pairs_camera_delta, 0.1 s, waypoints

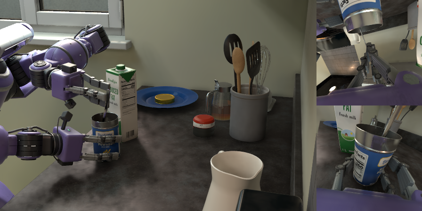R -157 114 1286, 76 3 65, 62 26 -74, 78. L -161 -30 1225, 85 28 -45, 53 -30 80, 1. Camera 1563, -1 -94 -34

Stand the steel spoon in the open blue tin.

R: position x=+0 y=-1 z=+0 rotation rx=-0.1 ry=-0.1 rz=+0.0 grip=-9 | L: position x=-1 y=+24 z=+8 rotation rx=+0.1 ry=-0.2 rz=+0.1 grip=-1
